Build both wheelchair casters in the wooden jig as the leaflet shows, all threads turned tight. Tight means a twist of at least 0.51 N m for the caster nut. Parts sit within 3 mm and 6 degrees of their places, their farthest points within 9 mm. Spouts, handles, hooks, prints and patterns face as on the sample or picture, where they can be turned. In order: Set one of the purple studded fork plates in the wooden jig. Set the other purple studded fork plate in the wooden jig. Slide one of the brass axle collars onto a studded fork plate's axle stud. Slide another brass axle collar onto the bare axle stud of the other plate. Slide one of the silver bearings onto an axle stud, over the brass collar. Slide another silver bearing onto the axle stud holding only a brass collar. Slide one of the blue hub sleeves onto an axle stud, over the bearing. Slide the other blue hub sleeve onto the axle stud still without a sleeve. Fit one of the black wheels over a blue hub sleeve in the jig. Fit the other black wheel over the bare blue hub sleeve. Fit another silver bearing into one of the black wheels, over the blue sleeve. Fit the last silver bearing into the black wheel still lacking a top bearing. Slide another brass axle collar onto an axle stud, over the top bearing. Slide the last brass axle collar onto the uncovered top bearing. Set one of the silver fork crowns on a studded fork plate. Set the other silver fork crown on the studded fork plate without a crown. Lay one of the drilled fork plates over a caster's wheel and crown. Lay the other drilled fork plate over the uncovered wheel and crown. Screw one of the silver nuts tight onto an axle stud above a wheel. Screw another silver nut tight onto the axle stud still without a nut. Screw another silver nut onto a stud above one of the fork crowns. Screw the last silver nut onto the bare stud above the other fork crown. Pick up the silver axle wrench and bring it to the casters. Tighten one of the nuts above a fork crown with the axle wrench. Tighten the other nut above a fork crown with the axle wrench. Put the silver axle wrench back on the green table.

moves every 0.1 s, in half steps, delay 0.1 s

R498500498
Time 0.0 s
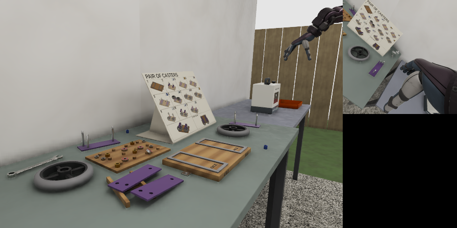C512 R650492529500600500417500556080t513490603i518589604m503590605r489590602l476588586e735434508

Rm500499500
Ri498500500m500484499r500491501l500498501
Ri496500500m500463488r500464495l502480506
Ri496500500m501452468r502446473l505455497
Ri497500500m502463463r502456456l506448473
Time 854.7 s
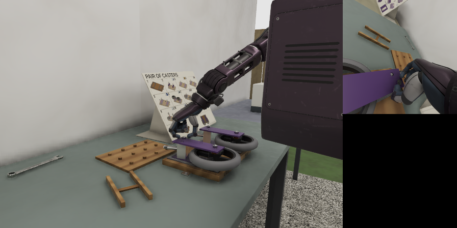C512 R514558425501600500401501486011t515523590i514556592m506536562r491534554l482533548e591480448

R496500498500450500500l501500501e505526506
R500500496500448500500l501500501
R501500494500440500500
R499500494500432500500l500500501
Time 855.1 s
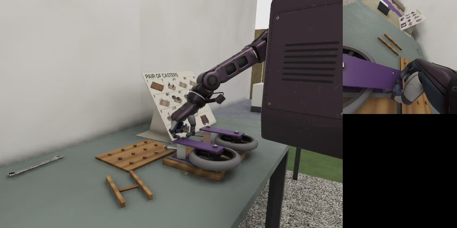C512 R513557425500600501412501453011t515523590i514556592m506536562r491534555l482533549e590483449

R499500494500416500500
R499500494500400500500e444538497
R499500494500390500500e421516491
R499498494500386500500e408504482
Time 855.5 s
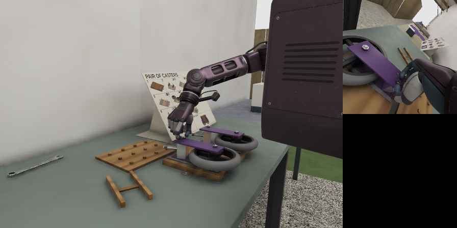C512 R514558425500600501453501412011t515523590i514556592m506536562r491534555l482533550e585494449

R501500494500384500500
R502500496502390498500
R502500498502428498500e421438467
R500498500502472500500
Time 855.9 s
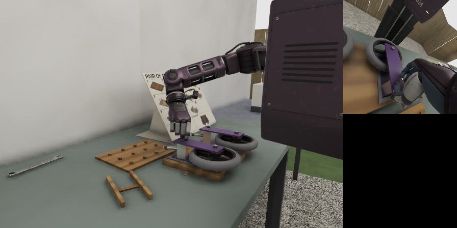C512 R514558424500600499530499405011t515523590i514556592m506536562r491534555l482533550e566493444

R502500500502494500500
hold
R500498498
Rt500505500i501495500
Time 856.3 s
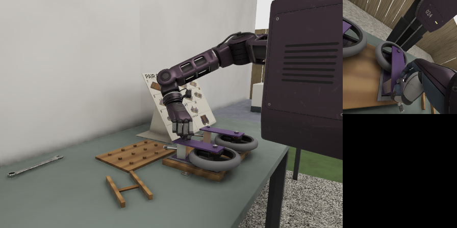C512 R514558424500600500542500409011t515523590i514556592m506536562r491534555l482533550e561487442

R502498498
R504498500i501495500
R502500500t500499500i501495500
Rt500497500i500495500
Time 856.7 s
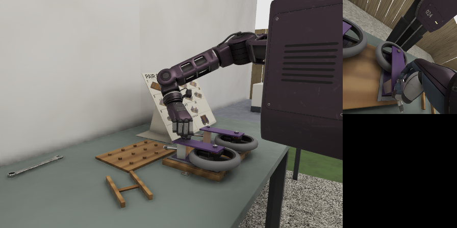C512 R514557424500600500542500409005t514526591i515552592m506536562r491534555l482533550e561487442

Ri500495500
R500500496t500500499i500499499
Rt500504499i500497498m500500499r500500499l500500499
R500500498500526500500t501507498i501496497m500500497r500500497l501500498e517494507
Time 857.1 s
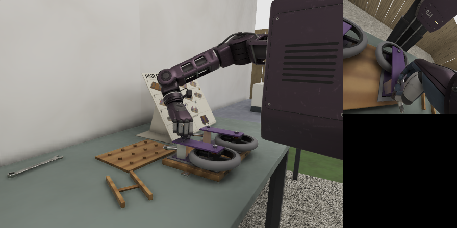C512 R514558424500600501542500409005t514524590i515548592m506536562r491534555l482533550e561487442

R498500500500568502500i501495497
R498500500500602502500t500507498i501493497m500500497l501500498e583506531
R498500502500614500500t500506498m500500497r500500498l501500498e597512529
R500500502500616500500r500500498
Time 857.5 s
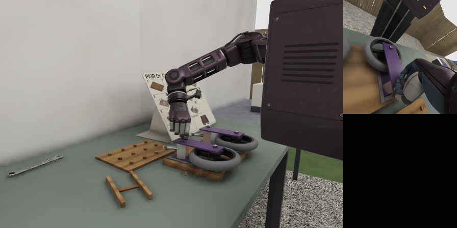C512 R514558424500600501502501400003t515527590i515548591m506537559r491534553l482533548e570487446

R500500502500614500500m500500497r500500498l500500498
R500500502498602502500r500500498l500500498e561470505
R500500502498586502500e540472500
R500500502500570502500m500500498r500501498l500500498e520466496
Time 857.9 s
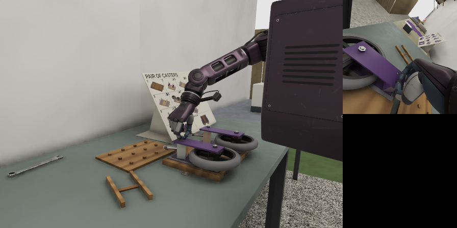C512 R514558425501600501431501428003t514527590i515548592m506537556r492534551l482533546e586483448

R500502502500560500500e505460493
R502502500500552500500e493460491
R502502500500546500500i502492495m500501499r500501498l500501499e504492498
R502502498500546500500e529538509
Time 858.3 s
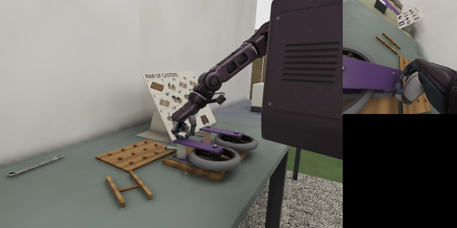C512 R514558425500600501405500468002t515527590i515548592m506537554r492534549l482533544e588476447

R502502500500552500500
R504502502500560500500
R504500502502572500500
R504500502502586500500
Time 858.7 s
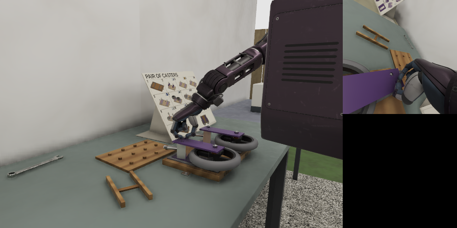C512 R514558425501600500400501506003t514528590i516549592m506538553r492535547l482534543e593487449

R504500500502600502500e456538500
R504502500500610502500e419502493
R504502498500614500500e377452477
R504500498502602500500e372420463
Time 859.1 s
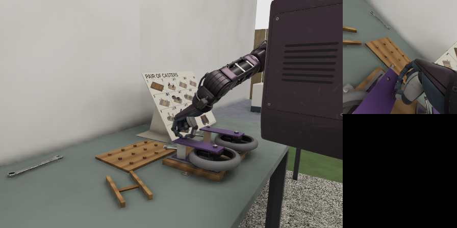C512 R514558425500600499422500562003t515528590i516549592m506538553r492535547l482534543e585491449

R504500500504558500500e419440469
hold
hold
hold
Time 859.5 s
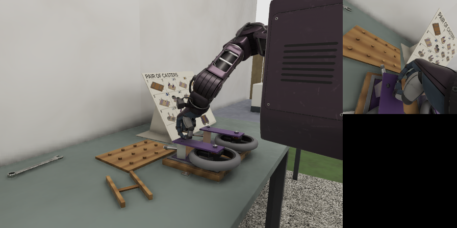C512 R515558425500600500458500591003t515527590i516548592m506538553r492535547l482534543e568480444

Rt500503499i500495497r500501500l500501500
R502498498t500501500i500499500r500501500l500501500e493488495
Rt500498500i500502500r500499500l500499500
R502498498500494500500t499496500i500504500r500499500l500499500
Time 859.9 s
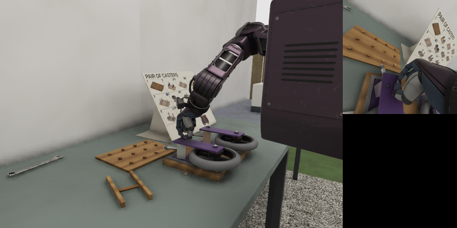C512 R515557426500600500458500591003t515527590i516548592m506538553r492536547l482535543e568479444

R498500498500456500500t499494501i499508500m500500501r500499501l500499501e531484507
R496500498500412498500t500497501m500499505r500499503l501499502e572496520
R498500498500390498500t500499500m500499506l501499504e609528530
R498498498500386500500i499501500m500499506r500499506e615544528
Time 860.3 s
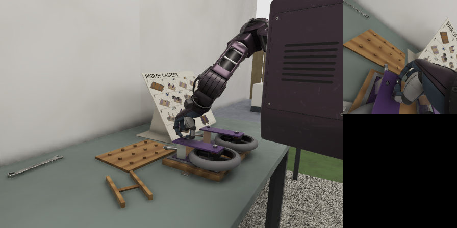C512 R514558425501600500433501574011t514522591i515555592m506537555r492534548l482533544e574477445

R498498500500396502500m500500505e581522513
R496498498500410502500l500501503e549502504
R496500496500424502500e518490498
R496498496500436502500r500500501l500500502e500482496
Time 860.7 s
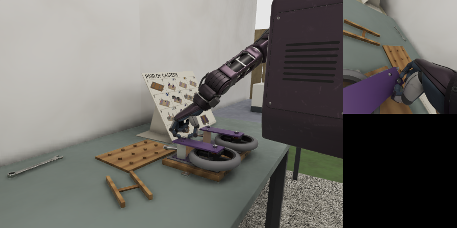C512 R514558426501600500400501510011t515523590i515556592m506536562r492533554l482533547e591482449

R498498498500446500500e488480495
R498500498500450500500e492496499
R498500498500452500500l500500501e507526505
R498500496500450500500
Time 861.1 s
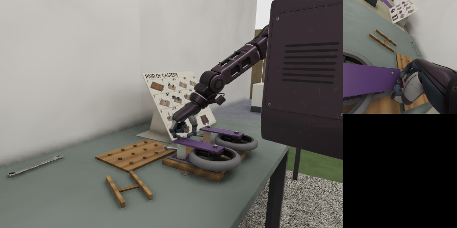C512 R514558425501600500405501469011t515523590i514556592m506537562r492533555l482533549e590479448

R500500496500440500500
R499500494500430500500
R499500494500416500500
R499500494500400500500e442536497
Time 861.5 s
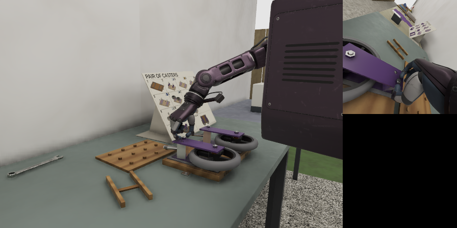C512 R514558425500600501430501428011t515523590i514556592m506537562r492533555l482533550e588492449

R499500494500388500500e419520489
R499498494500386500500e408502484
R501500494500384500500
R501500494502390500500
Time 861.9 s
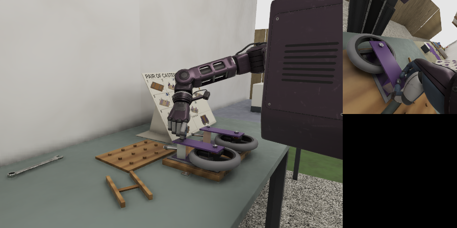C512 R514558424500600500501500400011t515523590i514556592m506537562r492533555l482533550e571495446

R502500496502428498500e423438467
hold
R502498500502496500500
hold
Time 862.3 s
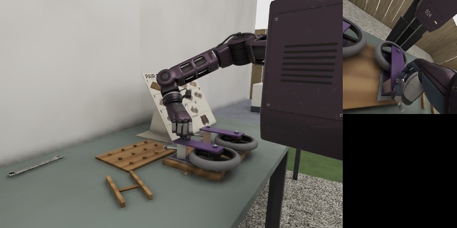C512 R514558424500600500542500409011t515523590i514556592m506537562r492533555l482533550e561487442

R500500500
R500500498t500505501i501494500
R502498496
Rt500504500
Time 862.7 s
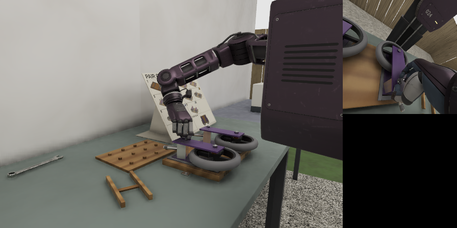C512 R514558424500600500542500409009t515524590i515555592m506537562r492533555l482533550e561487442

R502500498t500501500i500494500
Rt500497500i500495500
Rt500497500i500494500
Rt500501499i500498498
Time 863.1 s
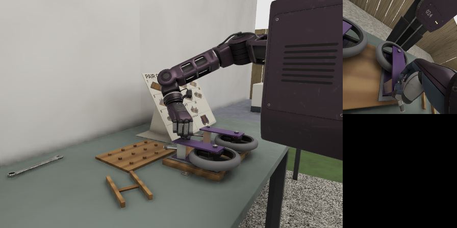C512 R514558424500600500542500409004t514526591i515548593m506537562r492533555l482533550e561487442

Rt501505498i501496497m500500498r500501499l500500498
R498500500500524500500t501507497i501495495m500500497r500500497l501500498e517496507
R498500500500568500500
R498500500500602500500t501506498i502492496m500500497r500500498l501501498e583508531
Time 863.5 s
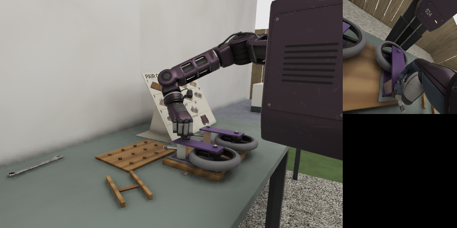C512 R514558424500600501531500405003t515526590i515548592m506537560r492534553l482533549e565487444

R498500502500616502500m500500497r500500498
R500500502500614502500r500500498l500500498
R500500502500612500500t500506498i500492496m500500497r500500498l500500498e588490514
R500500502498602500500
